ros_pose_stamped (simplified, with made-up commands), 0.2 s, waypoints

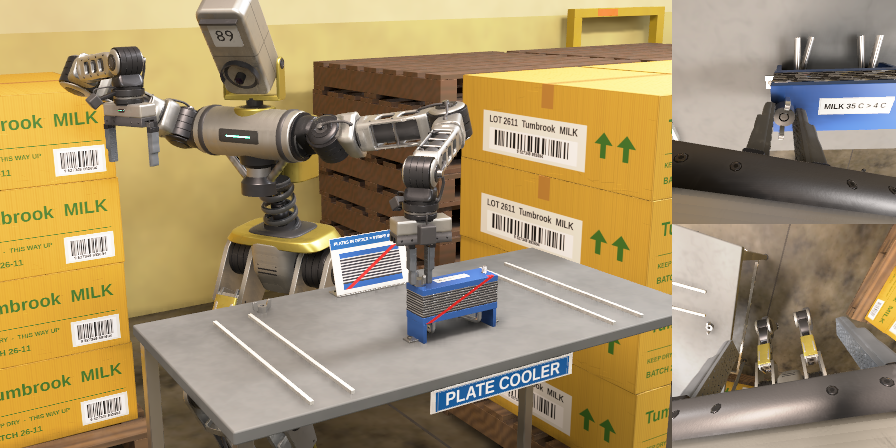R 397 -68 328, 0 0 -100, 0 -100 0, 110. L 301 580 128, 0 0 -100, -72 70 0, 21. Base. Camera 1769 1291 658, -82 -51 -25, -52 85 -2
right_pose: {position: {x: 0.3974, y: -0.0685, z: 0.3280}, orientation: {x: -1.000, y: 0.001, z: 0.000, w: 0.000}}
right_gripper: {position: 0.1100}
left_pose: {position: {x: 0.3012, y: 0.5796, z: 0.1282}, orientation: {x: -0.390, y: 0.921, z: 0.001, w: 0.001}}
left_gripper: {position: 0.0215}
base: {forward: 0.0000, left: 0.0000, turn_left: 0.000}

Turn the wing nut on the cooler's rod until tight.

right_pose: {position: {x: 0.3974, y: -0.0685, z: 0.3280}, orientation: {x: -1.000, y: 0.001, z: 0.000, w: 0.001}}
left_pose: {position: {x: 0.3011, y: 0.5797, z: 0.1283}, orientation: {x: -0.221, y: 0.975, z: 0.001, w: 0.001}}
left_gripper: {position: 0.0076}
